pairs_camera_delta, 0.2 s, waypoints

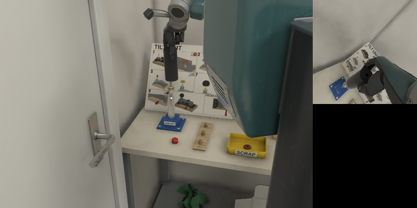R 52 -185 1151, 3 87 49, -16 -48 87, 42, tips 15 17 124, 24 75 125, 6 75 125, -10 43 56, -22 42 51. Base. Camera 666, -4 -89 -46

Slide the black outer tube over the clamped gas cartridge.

position x=+0 y=-1 z=-1 grip=-15 thumb thumb_x=+1 thumb_y=+19 thumb_z=-4 index index_x=-1 index_y=-9 index_z=-1 middle middle_x=+0 middle_y=-10 middle_z=-3 ring ring_x=+0 ring_y=+0 ring_z=+0 little little_x=+1 little_y=+0 little_z=+0 | base forward=+0 left=+0 turn_left=+0.0
